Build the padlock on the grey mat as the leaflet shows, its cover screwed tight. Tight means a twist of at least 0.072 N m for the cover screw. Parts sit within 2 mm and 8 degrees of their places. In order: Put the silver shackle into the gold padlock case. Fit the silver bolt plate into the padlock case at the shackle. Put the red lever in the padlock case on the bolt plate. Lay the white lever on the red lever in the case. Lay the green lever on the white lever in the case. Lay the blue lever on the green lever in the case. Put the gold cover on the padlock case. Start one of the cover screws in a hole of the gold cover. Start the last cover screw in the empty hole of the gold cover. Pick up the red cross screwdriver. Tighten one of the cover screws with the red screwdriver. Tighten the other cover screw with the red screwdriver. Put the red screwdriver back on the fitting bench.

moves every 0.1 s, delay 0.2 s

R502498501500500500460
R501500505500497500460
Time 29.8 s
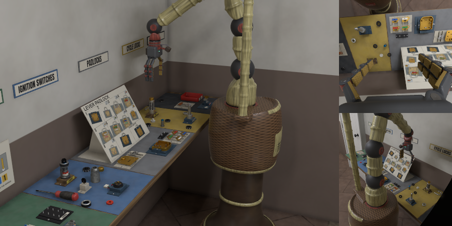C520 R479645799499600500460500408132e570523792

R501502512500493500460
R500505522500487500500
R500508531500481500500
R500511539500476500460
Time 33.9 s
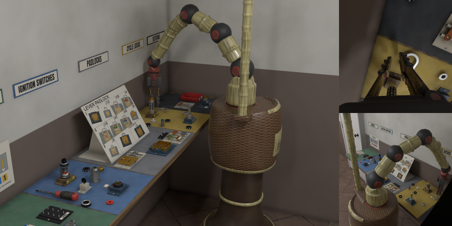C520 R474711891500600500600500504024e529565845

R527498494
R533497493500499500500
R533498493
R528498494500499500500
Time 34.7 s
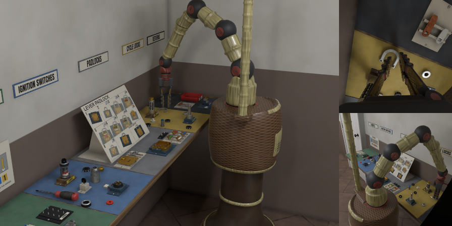C520 R492711888499600500600501505024e538558844

hold
hold
R501504499
R501510499
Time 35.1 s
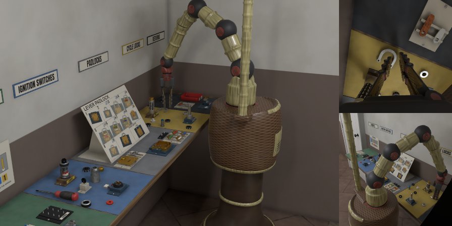C520 R494711888500600500600500505024e539557844

R500512499
R500509500
hold
R501499499
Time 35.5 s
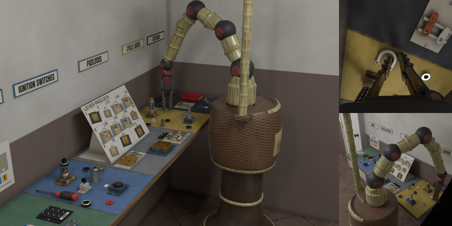C520 R494715888500600500600500505024e537560846

hold
R500498499500500500482
hold
hold
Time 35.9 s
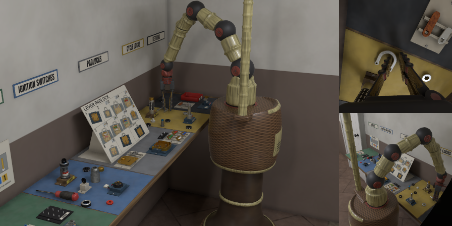C520 R494716888500600500600500505024e537561846

R501499499
hold
hold
hold
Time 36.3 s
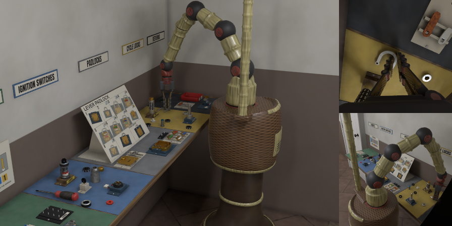C520 R494716888500600500600500505011e537561846

hold
hold
hold
R501491499
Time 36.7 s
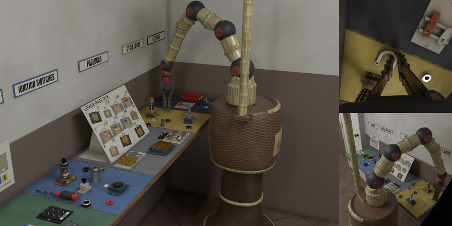C520 R494716888500600500600500505011e537561846

R501482499500502500500
R500470500501510500500
R500461499500519500500
R500453499500530500500
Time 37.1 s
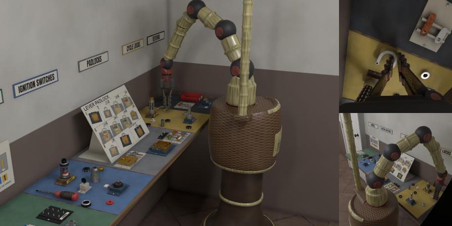C520 R494712888500600500600500502011e538559845

R500449499500538499500
R500449497500542499500
R501453493500544499500
R502462487500545500500
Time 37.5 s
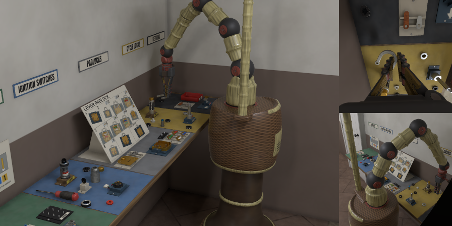C520 R494692887500600500590500456011e545548838

R503471480500545500500
R504481474500545500500
R504489469500545500500
R505495465500546500500
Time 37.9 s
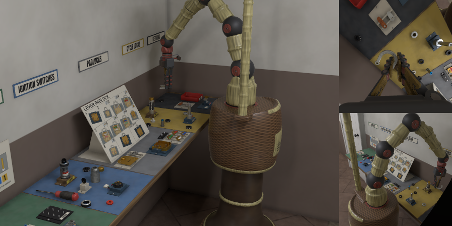C520 R495677881500600500542501409011e552539829

R505497463500546500500
R506498462500545500500
R506498463499544500500
R506498466499542500500
